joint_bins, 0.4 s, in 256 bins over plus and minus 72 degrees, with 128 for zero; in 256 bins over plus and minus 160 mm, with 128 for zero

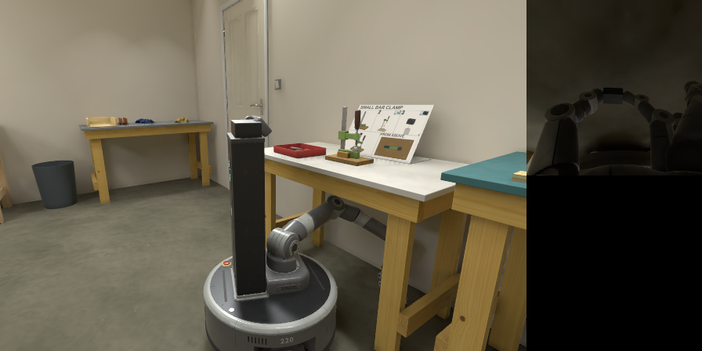R joints -37 76 -56 75 -96 -88 -89, 647 69 62, -24 -2 -97, 0 -100 2, 31, tips 0 -31 178, 30 117 163, 0 24 178, -30 118 162. Torso joints 49. Base. Camera -229 -1113 1043, 17 95 -25, 98 -18 -1

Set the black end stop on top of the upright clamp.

128 128 128 128 128 128 128 27 128 128 128 128 128 128 128 128 128 128 128 128 128 62 128 128
